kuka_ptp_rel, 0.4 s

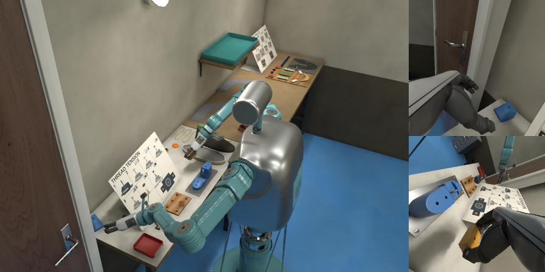R joints 98 58 -113 125 50 -30 -4, 461 -155 105, 45 -7 -89, 15 99 0, 48, tips 15 14 124, 21 77 125, 4 78 125. L joints 56 80 -77 115 -1 -56 165, 540 441 127, 76 -25 -60, -34 -94 -3, 78, tips 15 0 124, 21 -93 126, 4 -93 125. Torso joints 295. Base. Camera -251 1302 1405, 32 -74 -59, -91 -41 2

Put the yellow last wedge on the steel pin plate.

R: PTP_REL {A1 5.41, A2 -0.84, A3 -5.00, A4 -4.63, A5 43.31, A6 5.23, A7 -52.99}
R: GRIP(33.6)
L: PTP_REL {A1 -0.07, A2 -0.15, A3 -0.05, A4 -0.15, A5 -0.10, A6 0.00, A7 0.05}
L: GRIP(78.3)
SET_torso({t1 0.8})
